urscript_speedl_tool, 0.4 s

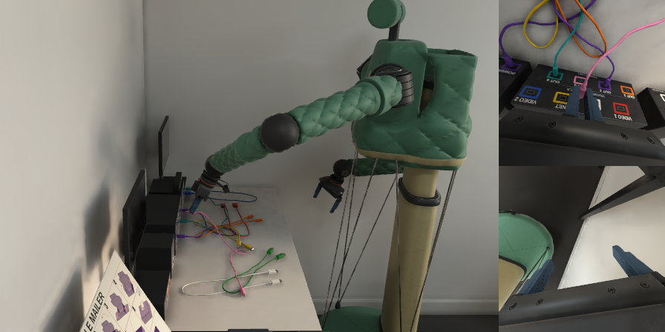R 405 894 2238, -31 93 19, -61 -35 72, 110. L -192 774 1807, -43 90 -3, 6 -1 -100, 11. Base. Camera 889, 1 31 95, 100 -4 0

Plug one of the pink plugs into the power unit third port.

speedl(in_tool([0.000, 0.000, 0.000, 0.00, 0.00, 0.00]), a=5) # right
rq_move(0) # right
speedl(in_tool([0.049, -0.001, 0.145, 0.02, 0.00, -0.01]), a=5) # left
rq_move(255) # left
set_base([0.000, 0.000, 0.000])
